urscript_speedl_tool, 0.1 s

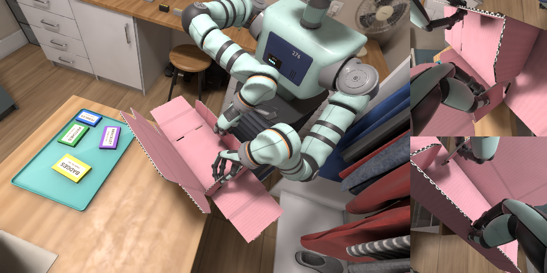R 137 520 403, 12 96 24, -85 23 -48, 0, tips 13 33 104, 18 42 104, 4 45 104. L 117 525 243, -23 85 -47, 57 -27 -77, 0, tips 13 -32 104, 18 -42 105, 4 -42 105. Base. Camera 1439, 11 80 59, 99 -14 0

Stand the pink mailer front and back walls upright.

speedl(in_tool([-0.007, 0.032, 0.012, 0.00, 0.00, 0.00]), a=5) # right
rq_move(254) # right
set_thumb([0.000, 0.000, 0.000]) # right
set_index([0.000, 0.000, 0.000]) # right
set_middle([0.000, 0.000, 0.000]) # right
speedl(in_tool([-0.018, -0.012, 0.017, 0.04, -0.01, 0.02]), a=5) # left
rq_move(255) # left
set_thumb([0.000, 0.000, 0.000]) # left
set_index([0.000, 0.000, 0.000]) # left
set_middle([0.000, 0.000, 0.000]) # left
set_base([0.000, 0.000, 0.00])
